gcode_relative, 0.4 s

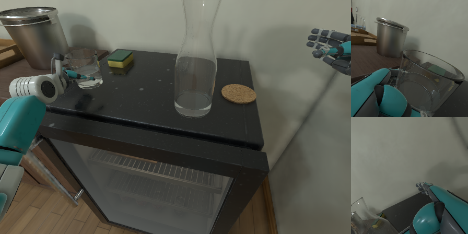R 471 -120 1075, 26 97 0, 97 -26 0, 63, tips 10 -25 70, 14 88 70, 2 88 71, -8 88 68, -21 83 54. L 521 390 931, 83 -43 -35, -46 -89 0, 63, tips 8 8 81, 13 -71 81, 2 -69 82, -9 -68 80, -18 -64 70. Camera 138 22 1165, 73 18 -66, 24 -97 0

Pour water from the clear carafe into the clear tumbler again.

T2 G91 G1 X-1.0 Y-1.9 Z3.7 A0.0 B0.0 C0.0 S54.1
T2 M100 (thumb) 1.4 -1.1 -0.1
T2 M100 (index) 0.0 -1.1 0.0
T2 M100 (middle) -0.7 1.3 -0.2
